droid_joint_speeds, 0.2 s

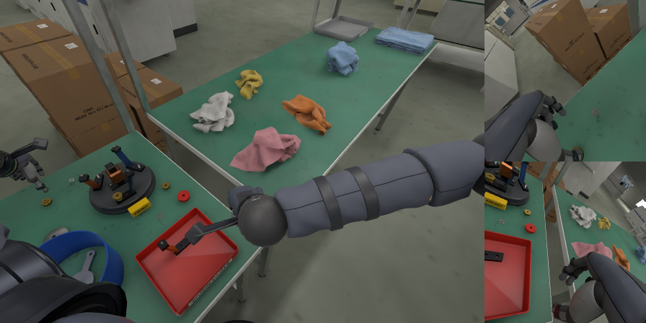R joints 93 2 -109 119 43 -74 95, 363 119 949, 3 -2 -100, 82 57 1, 36, tips 15 21 124, 24 72 125, 6 72 125, -10 40 66, -21 40 59. L joints -30 119 -50 87 154 9 11, 304 745 894, 0 0 -100, -54 -84 0, 40, tips 15 -9 124, 15 -85 125, 6 -44 74, -10 -40 66, -21 -39 60. Torso joints 730. Base. Head 20 48. Camera 124 28 1440, 63 23 -74, 34 -94 0

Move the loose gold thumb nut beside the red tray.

[0.00, 0.00, 0.00, -0.01, 0.00, 0.01, -0.01, 0.63, 0.000, 0.000, 0.000, 0.000, 0.000, 0.000, 0.000, 0.000, 0.000, 0.000, 0.000, 0.000, 0.000, 0.000, 0.000, -1.35, 0.62, 0.26, 0.15, 0.89, 0.20, 1.19, 0.72, 0.000, -0.040, 0.000, 0.000, 0.041, 0.001, 0.000, 0.000, 0.005, 0.007, 0.001, 0.002, 0.000, 0.005, 0.005, 0.000, 0.000, 0.000, 0.00, 0.00, 0.00]
